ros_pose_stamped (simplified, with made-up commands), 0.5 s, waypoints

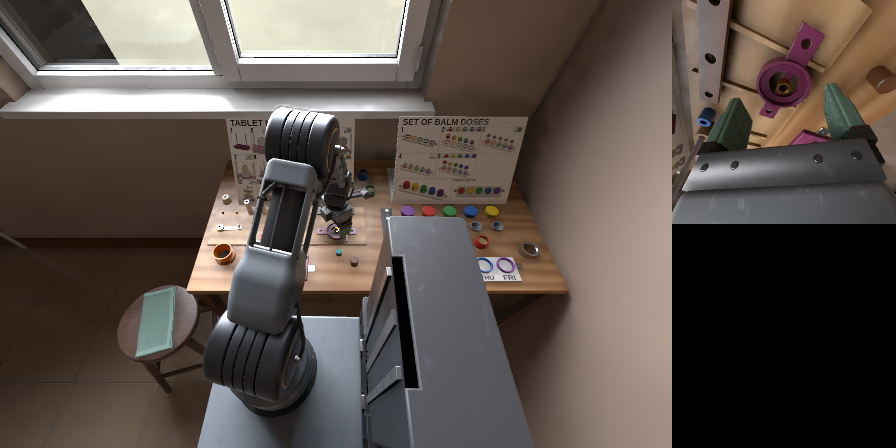R -48 -448 799, 1 0 -100, -60 80 0, 82. Base. Head -89 54. Camera -58 93 1547, 1 -58 -81, -100 -2 0
pose: {position: {x: -0.0476, y: -0.4476, z: 0.7989}, orientation: {x: -0.319, y: 0.948, z: 0.000, w: 0.003}}
gripper: {position: 0.0818}
base: {forward: 0.0000, left: 0.0000, turn_left: 0.000}
head: {pan: -1.550, tilt: 0.948}

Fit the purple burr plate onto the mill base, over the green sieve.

pose: {position: {x: -0.0489, y: -0.4491, z: 0.7604}, orientation: {x: -0.318, y: 0.948, z: 0.000, w: 0.001}}
base: {forward: -0.0001, left: 0.0000, turn_left: 0.000}
